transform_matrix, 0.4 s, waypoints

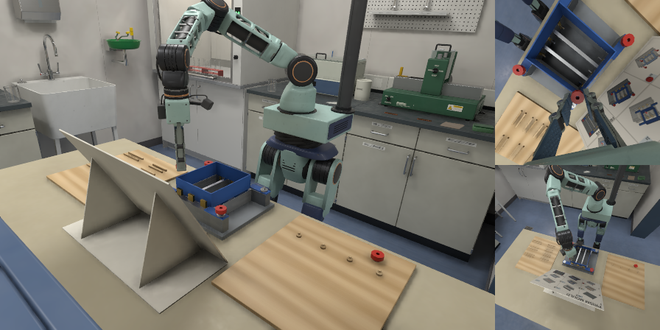R 545 -59 149, -1 1 -100, 61 79 0, 28. Base. Camera 1103 628 521, -72 -57 -40, -63 77 3
matrix: -0.790 0.613 -0.010 0.545 0.612 0.790 0.008 -0.059 0.013 0.000 -1.000 0.149; gripper: 0.028
base: 0.000 0.000 0.000

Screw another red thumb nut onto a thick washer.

matrix: -0.865 0.501 -0.005 0.559 0.501 0.865 0.000 -0.107 0.005 -0.003 -1.000 0.118; gripper: 0.000
